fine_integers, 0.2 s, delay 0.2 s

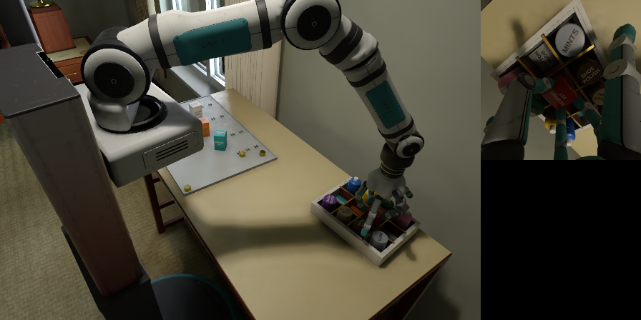R 580 -347 84, 0 0 -100, 0 100 0, 43, tips 0 -30 147, 108 -35 134, 17 23 147, -17 23 147, -114 -37 128. Base. Camera -123 -594 799, 48 60 -64, 78 -62 0
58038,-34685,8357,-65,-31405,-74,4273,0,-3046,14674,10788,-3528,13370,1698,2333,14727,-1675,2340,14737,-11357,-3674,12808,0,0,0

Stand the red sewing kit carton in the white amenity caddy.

58061,-34667,8354,-65,-31405,-76,4421,0,-3081,14595,10741,-3545,13327,1812,2353,14733,-1776,2351,14740,-11364,-3669,12801,-2,1,-1
